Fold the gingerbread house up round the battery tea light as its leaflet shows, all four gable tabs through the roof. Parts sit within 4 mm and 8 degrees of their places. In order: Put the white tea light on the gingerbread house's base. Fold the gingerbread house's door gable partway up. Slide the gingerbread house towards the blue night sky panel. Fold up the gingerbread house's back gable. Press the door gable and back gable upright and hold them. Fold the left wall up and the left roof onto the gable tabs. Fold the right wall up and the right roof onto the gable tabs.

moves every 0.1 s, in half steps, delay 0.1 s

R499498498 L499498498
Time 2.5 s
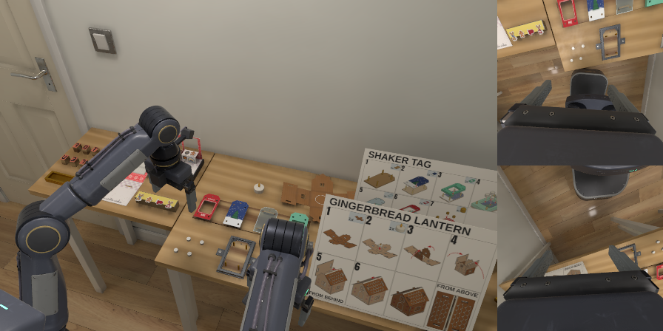C543 R511689343500600500417500556110e491648269 L450678408500600500582500443110e392652366

R499496498 L499496498
R497490499e501492502 L499490498e500492500
R497482499e501482502 L497482499e500482500
R499472498e500470500 L497472499e498470501
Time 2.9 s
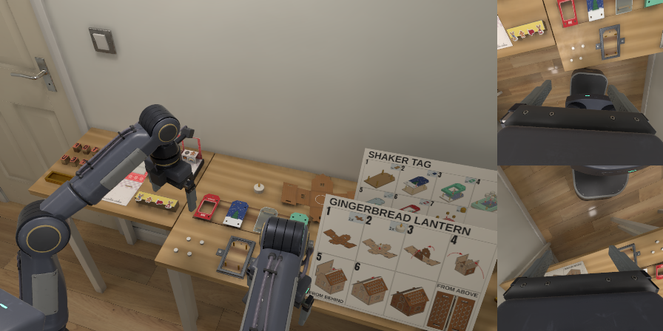C543 R511687343500600500417500556110e491646269 L450676408500600500582500443110e393650366

R499464498e500464500 L497464499e500464500
R497456499e501458502 L499456498e503460501
R497448499e502456504 L499448498e505458502
R499444498e500456504 L499444498e507456501
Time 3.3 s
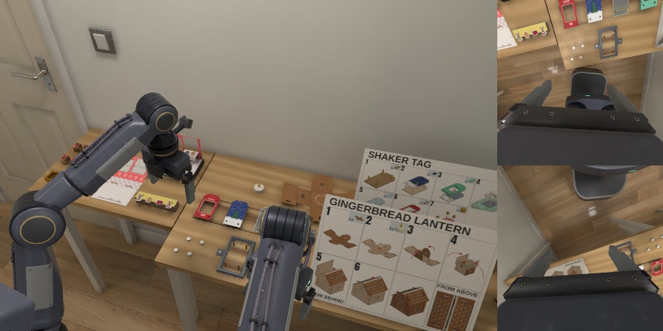C543 R511678343500600500417500556110e491638269 L450667408500600500582500443110e393642366

R499446498e499454503 L497446499e507454497
R499452498e501456502 L499452498e503456501
R499456498e501456502 L499456498e497456504
R499458498e501458502 L497458499e499458503
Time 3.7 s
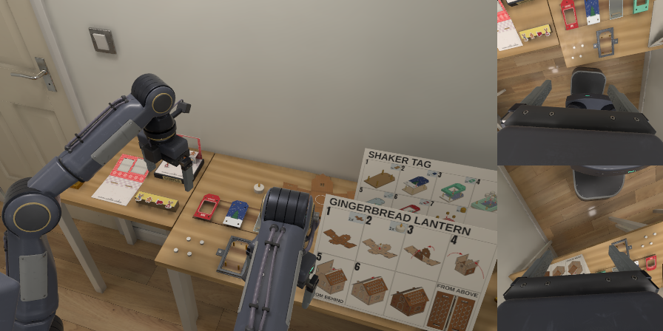C543 R511668343500600500417500556110e491629269 L450657408500600500582500443110e393632366

R497454499e501456502 L497454499e503456496
R497456499e500456500 L499456498e500458500
R497456499e500456500 L499456498e501458502
R497454499e501456502 L497452499e502456499
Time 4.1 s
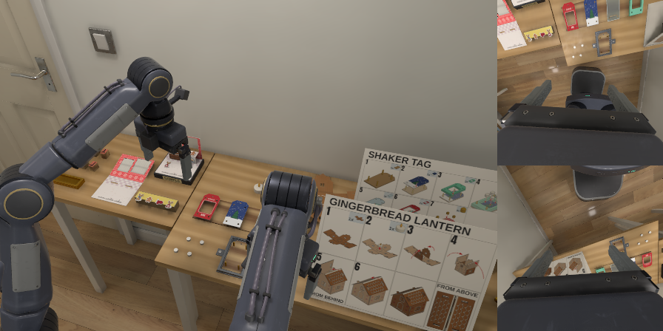C543 R511659343500600500417500556110e491619269 L450648409500600500582500443110e394623366

R499456498e500456500 L497456499e499458503
R499456498e501456502 L498454496e500456500
R499454498e501456502 L499454498e503456496
R499454498e500454500 L499454498e501456502
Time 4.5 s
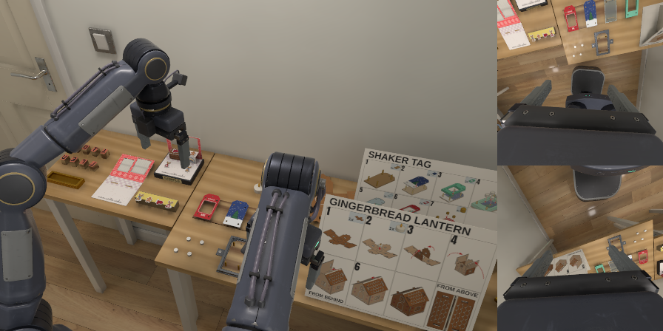C543 R511650343500600500417500556110e491610269 L450638408500600500582500443110e394614366

R499456498e500456500 L499456498e499458503
R497454499e501456502 L497454499e500456500
R497452499e501454502 L497452499e500456500
R497452499e501454502 L498452496e504454498
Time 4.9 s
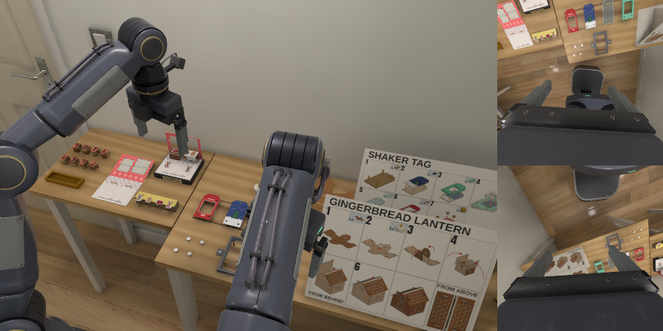C543 R511640343500600500417500556110e491601269 L450629409500600500582500443110e393604366

R499456498e500456500 L499456498e499456503
R498456496e500456500 L499456498e500458504
R498454496e500456500 L497454499e502456499
R497452499e499456503 L496454497e504456498
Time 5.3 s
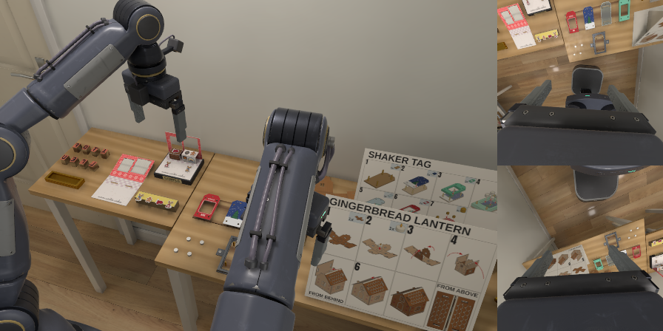C543 R511631343500600500417500556110e491591269 L450619409500600500582500443110e394595366

R499456498e501456502 L498456496e499458503
R497458499e501456502 L499458498e498458505
R499462498e500456500 L497462499e496456502
R497466499e499458498 L497468499e495456498
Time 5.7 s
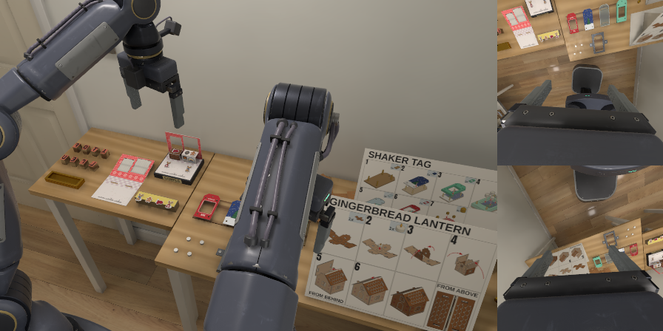C543 R511622343500600500417500556110e491582269 L450611408500600500582500443110e393586366

R496478497e499470498 L497478499e497470499
R497486499e500486500 L499486498e501486502
R499494498
hold
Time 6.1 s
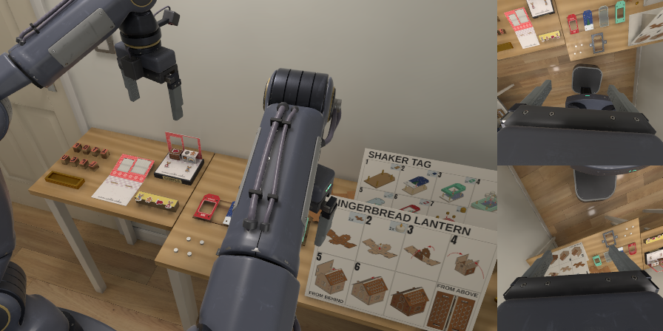C543 R511619343500600500417500556110e491578269 L450608408500600500582500443110e392581366

hold
hold
R497498499 B502499501
B509496506
B520492512
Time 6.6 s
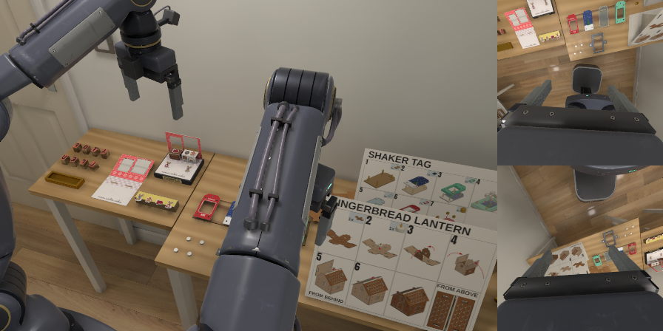C543 R512619344500600500417500556110e492578270 L450608409500600500583500444110e393582367

B532488519
B543483526
B551480531
B557478534
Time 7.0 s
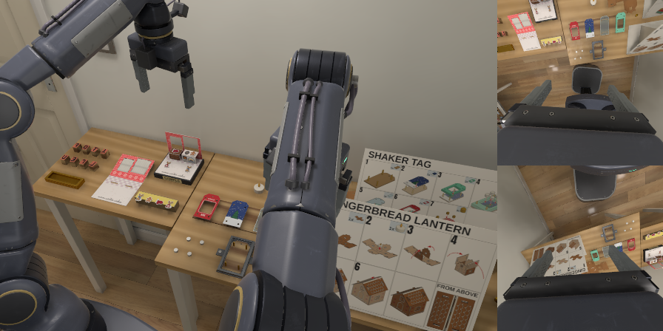C543 R522619361500600500413500550110e508578286 L456608422500600500586500450110e403582375

B562477537
B562477538
B564476539
B560478537
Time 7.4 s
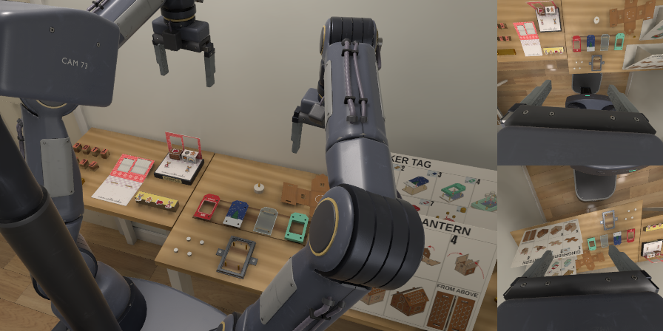C543 R537619389500600500408500540110e530578313 L464608442500600500591500459110e416582390

B556479534
B548482529
B540484524
B529488518
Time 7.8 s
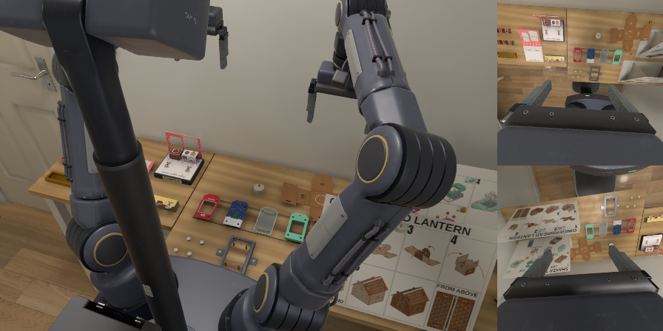C543 R546619412500600500405500532110e546578335 L469608459500600500595500468110e425581402

B518493511
hold
L493498495
hold
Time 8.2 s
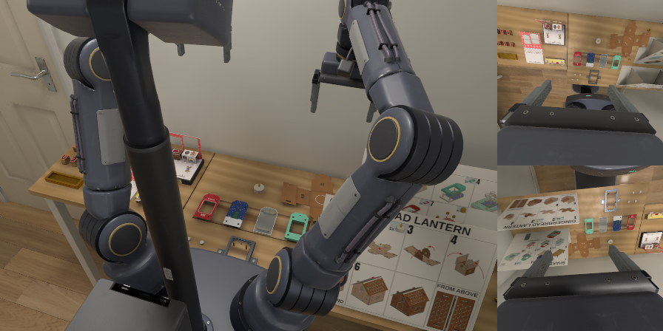C543 R547619417500600500405500530110e549578340 L469608462500600500595500469110e426581405

hold
hold
hold
hold
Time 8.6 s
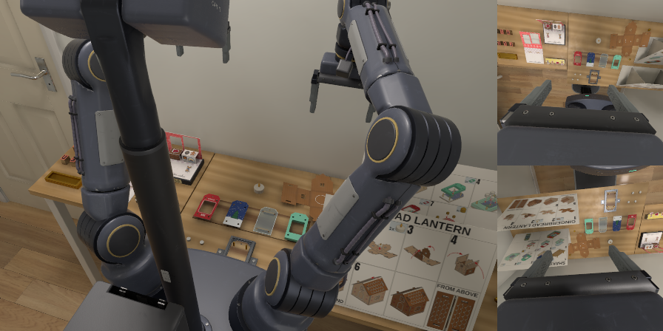C543 R547619418500600500405500530110e549578341 L469608463500600500595500469110e427582406

hold
R488524512500510500464 L494514501502508498460
R478554530500522500500 L491532506501516496460
R468576543500530500500 L483548509503522493460
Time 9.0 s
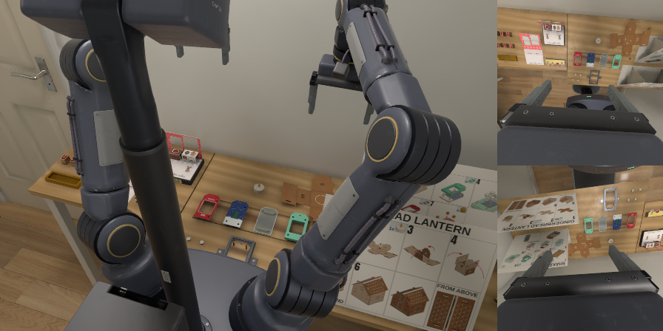C543 R545625420500600500407500537110e549578343 L468611463501600500593499464110e424581405

R465584550500534500500 L481556509505526493500
R463590550500536500500 L479562509505528493460
R465588550502536500500 L481562511505530493460
R465588550502534500500 L481562511505530491460
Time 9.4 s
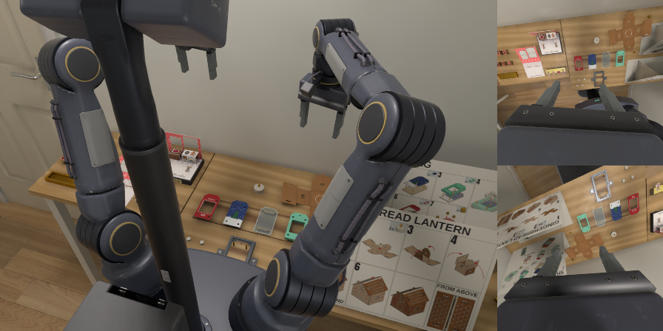C543 R538643431500600499419500559074e548579354 L465624466506600503584496447062e416580402

R464590552502536500500 L481564509505530491460
R464590552502536500500 L481564509505528491460
R463590550502536500500 L481564509505530493467
R465588548500536500500 L481560509505530493500
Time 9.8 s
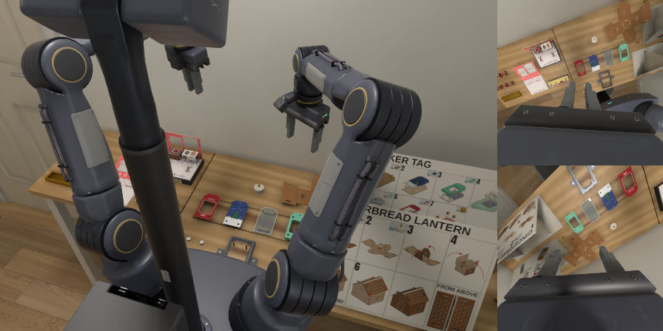C543 R532660441500600500435500576074e546582365 L461636468512599504573493432011e412580400

R465590550500536500500 L481562509507530493500
R466588552502536500500 L481562509505528491500
R466588552502536502500 L481562509505528491500
R466590552502536502500 L481564509505530493500
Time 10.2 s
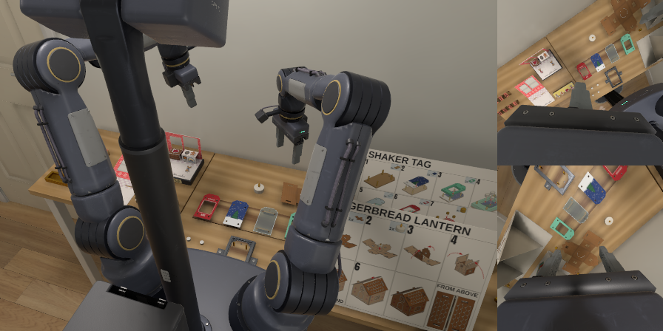C543 R523681453500600499460501592074e540590384 L457651471520598504554492416000e408581401

R465588550502536500500 L483562509505530493500
R463588550502536500500 L483562509505530493500
R465588550502536500500 L481562509505530491500
R465590550502534500500 L481564509505530493500
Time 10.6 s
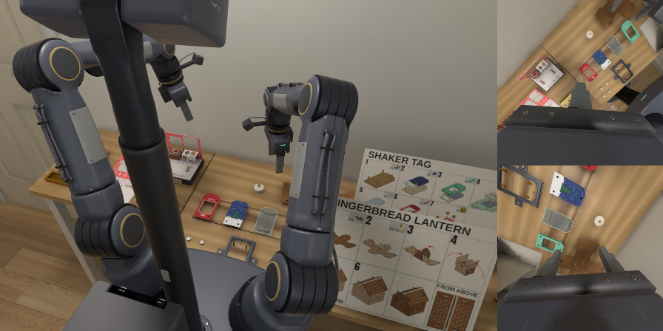C543 R516700465500600500485500599074e532601399 L453665473526597502534493406000e406584405

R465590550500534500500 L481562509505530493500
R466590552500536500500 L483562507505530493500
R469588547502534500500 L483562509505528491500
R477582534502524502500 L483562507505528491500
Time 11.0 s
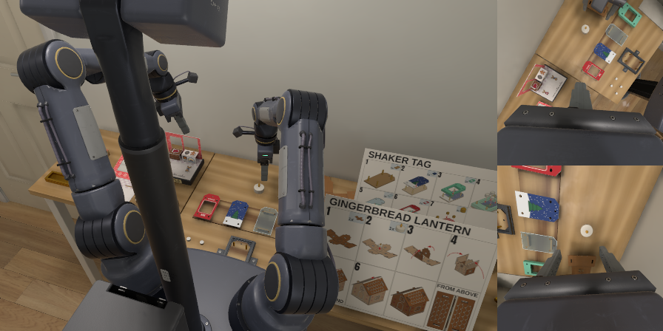C543 R509719475500600499510501599074e523617412 L450678476531595499513495401000e403588411

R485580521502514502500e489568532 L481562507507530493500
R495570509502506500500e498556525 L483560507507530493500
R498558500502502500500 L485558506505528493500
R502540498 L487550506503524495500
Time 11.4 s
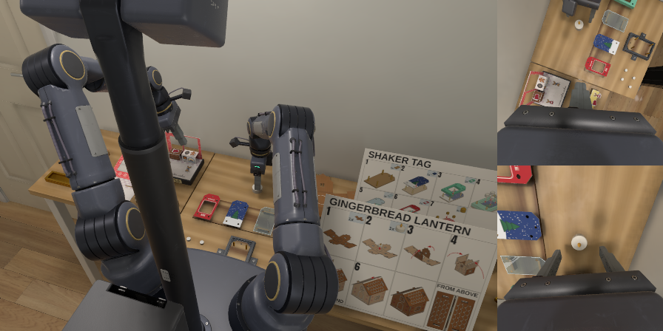C543 R507733478500600500517500599074e521626416 L446690477535594496494498400000e401592416

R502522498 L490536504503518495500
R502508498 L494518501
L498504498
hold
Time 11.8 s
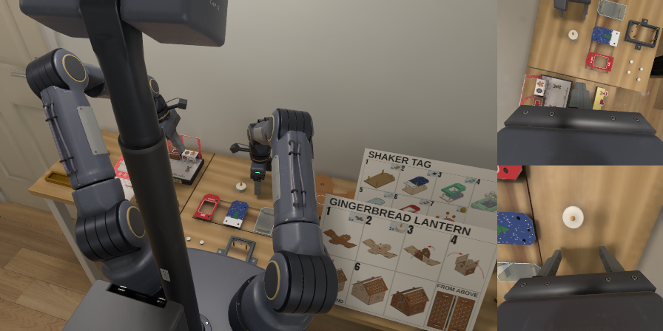C543 R507738478500600500517500599074e521630418 L444696478537593494483500401000e398597422

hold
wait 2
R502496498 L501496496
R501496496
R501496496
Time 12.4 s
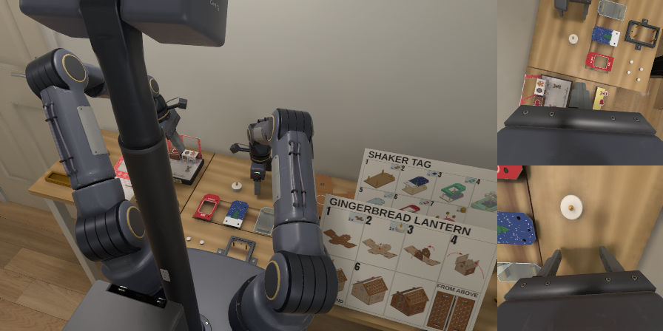C543 R507738478500600500517500599074e521630418 L444696478537593494484500401000e398597421

hold
L502498498
hold
R498486498
R490464500
R470460501
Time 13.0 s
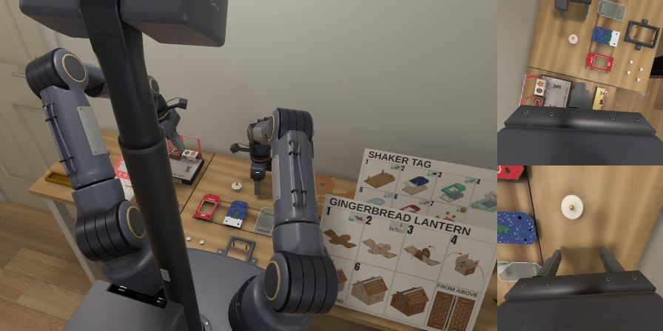C543 R506736478500600500517500599074e520628417 L444696478537593494484500401000e398597421

R444476503
R426494504
R422500504
R438510502
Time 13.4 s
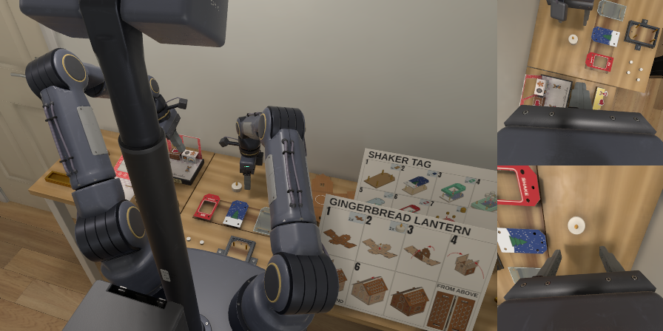C543 R494732479500600500517500599074e512629417 L444696478537593494484500401000e398597421

R462526500
R486532498
R496524499
R500512500
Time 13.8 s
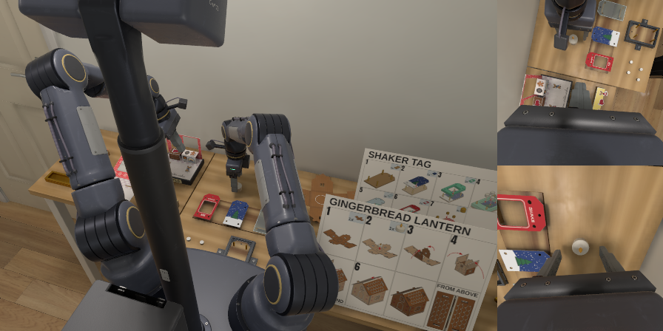C543 R487737480500600500517500599074e508634418 L444696478537593494484500401000e398597421

hold
hold
hold
R502512498500500500460
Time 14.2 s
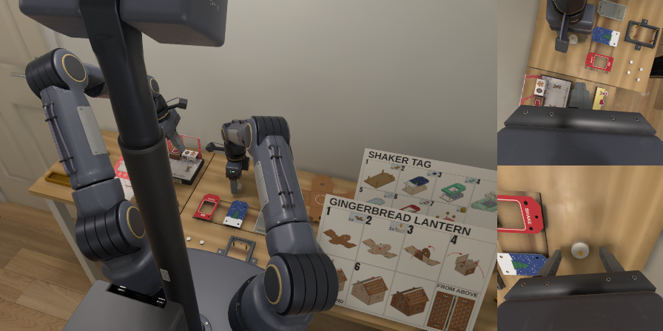C543 R487738480500600500517500599074e508635418 L444696478537593494484500401000e398597421

R502524498500500500460
R502524498500500500460
R502514500
R502506498500500500463
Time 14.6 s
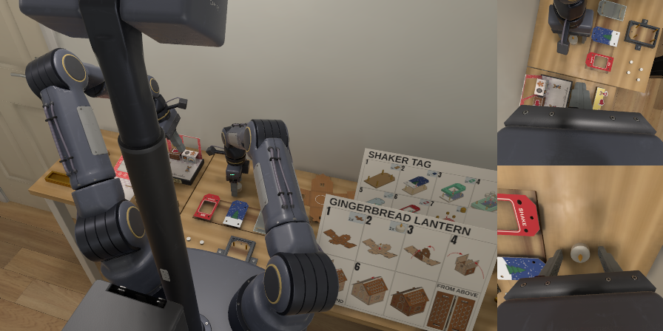C543 R487742480500600500517500599055e507638419 L444696478537593494484500401000e398597421

R502498498 L505498495
R500480498 L519502495
R504464497 L538504494
R525452494 L555508491500502498500
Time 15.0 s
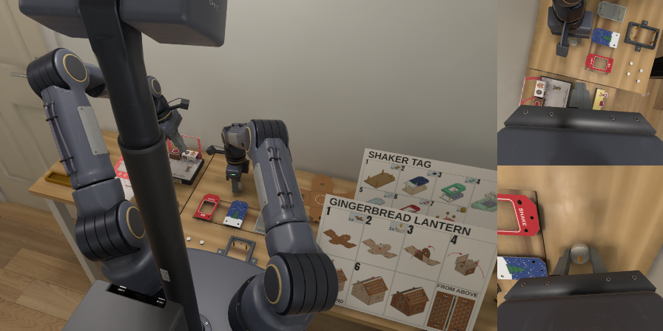C543 R487739480500600500517500599036e508636419 L448697478537593494484500401000e400597422

R551450488500500500496 L565510490
R580466483 L573510489500500498500
R600486478 L575510488500500498500
R608498477 L573512489
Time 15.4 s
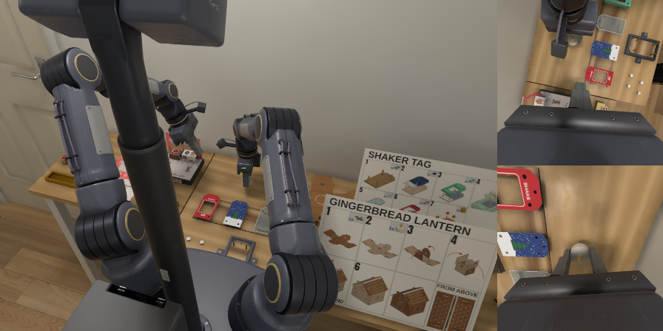C543 R501733477500600500517500599035e517626416 L462699476538592493483500401000e406599426

R608498477e573480490 L571512491502500498500
R608498477 L571510491501500496500
R606498477 L571510489
R606498477 L573510489500500498500
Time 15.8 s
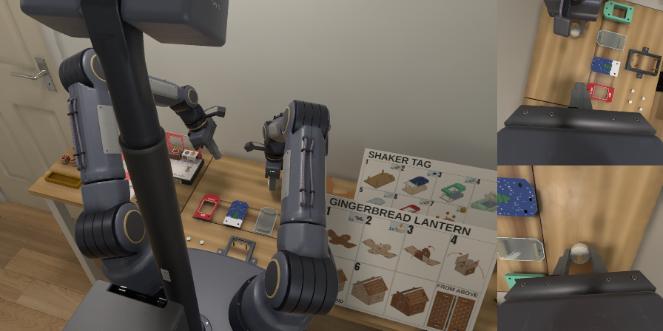C543 R524733473500600500517500599035e531622414 L477702475540591493483500402000e413601430

R610500477 L573512489500500498500
R610498479 L573512490
R606498479 L569510491500500498500
R604498478 L571510491499500496500
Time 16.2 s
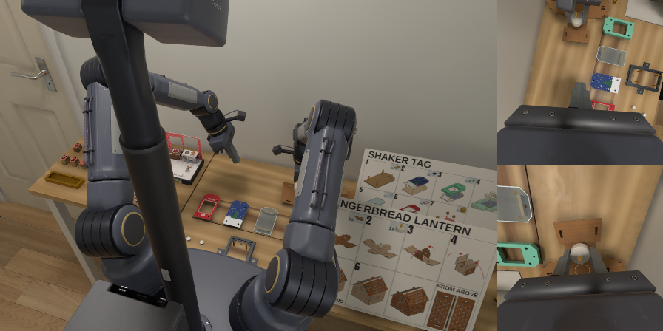C543 R547733469500600500517500599035e545621410 L492705473541591492483500402000e422604434

R596504479 L569512489
R567520485 L569512489502500498500
R535536490 L565510490502500498500
R512536496 L556508493
